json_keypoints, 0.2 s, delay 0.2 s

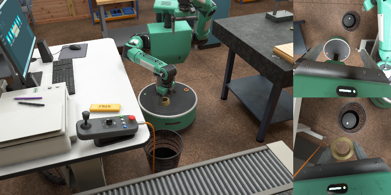R 756 -156 830, -9 -9 -99, -70 71 0, 62. L 578 -10 1170, 0 0 -100, 0 -100 0, 110. Camera 1885 -340 1724, -79 6 -60, 11 99 -5
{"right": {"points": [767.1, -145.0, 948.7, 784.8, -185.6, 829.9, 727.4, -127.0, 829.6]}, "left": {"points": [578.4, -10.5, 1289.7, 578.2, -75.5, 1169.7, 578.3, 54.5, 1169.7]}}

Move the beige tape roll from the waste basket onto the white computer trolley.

{"right": {"points": [728.5, -222.7, 1031.0, 741.2, -260.6, 912.3, 691.6, -208.4, 912.1]}, "left": {"points": [578.1, -10.9, 1289.9, 578.1, -75.9, 1169.9, 578.2, 54.1, 1169.9]}}
